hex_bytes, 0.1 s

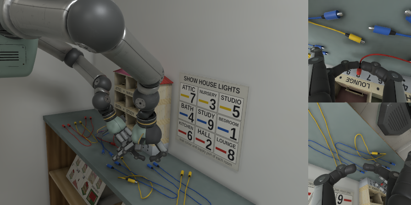R -6 412 834, 4 97 26, -98 0 17, 13, tips 0 -16 128, 23 103 129, 0 14 131, -23 103 129. L -100 501 1145, 47 88 4, -50 23 84, 1, tips 0 11 128, 23 -91 139, 0 -8 130, -23 -90 139. Base. Camera 542, 1 25 97, 100 -4 0

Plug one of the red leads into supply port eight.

800800800800800800E5E8008008008008008008008008008008008007ED80B8717F386D7EBFFB800800800800800800800800800800800800800800800
